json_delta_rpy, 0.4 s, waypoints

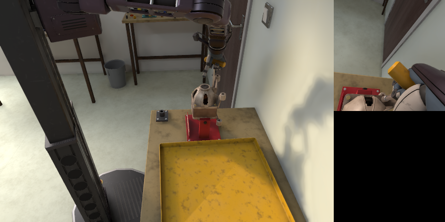R 502 -81 272, -37 -12 -92, 73 57 -37, 55, tips 11 -11 103, 18 35 55, 3 80 105, -7 30 52, -16 27 51. Base. Camera 53 -822 767, 26 74 -62, 93 -36 -4

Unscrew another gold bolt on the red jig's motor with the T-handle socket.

{"arm": {"position": {"x": 11.4, "y": -20.7, "z": 0.7}, "rotation": {"roll": 0.1, "pitch": 0.1, "yaw": 51.0}, "grip": 0.70, "thumb": {"thumb_x": 0.1, "thumb_y": 0.2, "thumb_z": -0.4}, "index": {"index_x": 0.3, "index_y": 2.4, "index_z": -3.1}, "middle": {"middle_x": 0.7, "middle_y": 0.2, "middle_z": 0.0}, "ring": {"ring_x": 0.1, "ring_y": 2.9, "ring_z": -2.2}, "little": {"little_x": 1.1, "little_y": 0.1, "little_z": -0.8}}, "base": {"forward": 0.0, "left": 0.2, "turn_left": 0.0}}
